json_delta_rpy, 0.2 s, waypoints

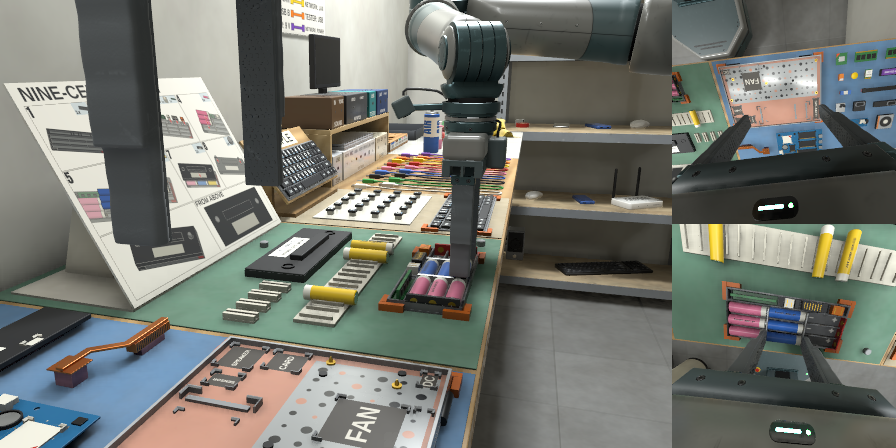R 419 42 36, 0 0 -100, -4 -100 0, 65. L 530 496 214, 0 0 -100, 0 100 0, 128. Base. Camera 376 781 277, 27 -93 -26, -96 -28 -1

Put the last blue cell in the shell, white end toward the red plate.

{"right": {"position": {"x": 0.5, "y": -0.4, "z": -3.2}, "rotation": {"roll": 0.2, "pitch": -0.5, "yaw": 0.0}, "grip": 0.62}, "left": {"position": {"x": 0.1, "y": 0.5, "z": 0.1}}, "base": {"forward": -0.1, "left": -0.1, "turn_left": 0.0}}
